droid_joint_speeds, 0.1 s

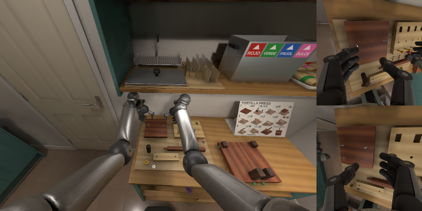R joints 38 -14 2 68 29 -98 62, 687 -93 171, 14 30 -95, 11 -95 -28, 50, tips 0 -35 145, 23 33 147, 0 33 147, -23 33 146. L joints 46 -15 19 56 -19 -97 97, 703 76 169, 4 -37 -93, -15 -92 36, 50, tips 0 35 145, 23 -33 146, 0 -32 147, -23 -33 147. Torso joints 923. Base. Head 0 41. Camera 141 1 797, 75 0 -66, 0 -100 0

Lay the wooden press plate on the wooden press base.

[0.57, -0.03, 0.32, -0.96, -0.02, 0.09, 0.21, 0.60, 0.000, 0.000, 0.000, 0.000, 0.000, 0.000, 0.000, 0.000, 0.000, 0.000, 0.000, 0.000, 0.13, 0.12, 0.11, -0.21, 0.19, -0.11, 0.07, 0.60, 0.000, 0.000, 0.000, 0.000, 0.000, 0.000, 0.000, 0.000, 0.000, 0.000, 0.000, 0.000, 0.000, 0.000, 0.000, 0.00, 0.00, 0.00]
